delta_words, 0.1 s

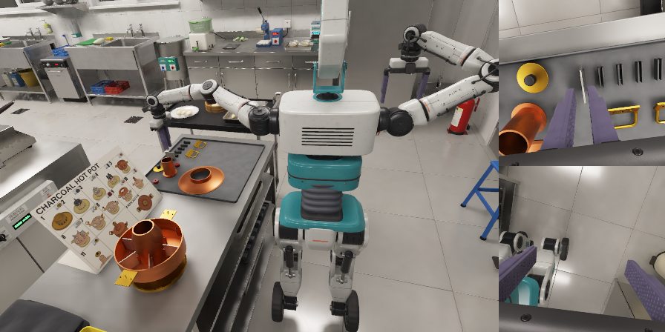R 588 530 1179, 0 100 0, 98 0 -18, 128. L -492 761 1339, 0 100 0, 31 0 95, 18. Base. Camera 859, -5 57 82, 100 8 0

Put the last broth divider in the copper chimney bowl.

R right 0 L left 1 down 11
